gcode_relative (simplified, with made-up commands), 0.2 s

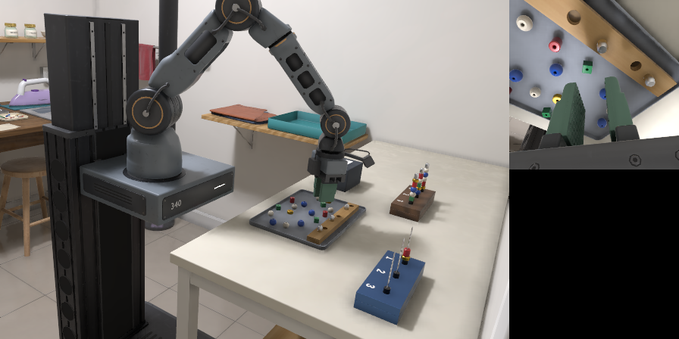R 452 196 86, 0 0 -100, 75 -66 0, 23. Base. Camera 829 -760 477, -50 81 -32, 84 54 8

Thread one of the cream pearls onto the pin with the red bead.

G91 G1 X-38.3 Y17.7 Z-15.5 A-0.1 B-0.3 C8.1 S23.5
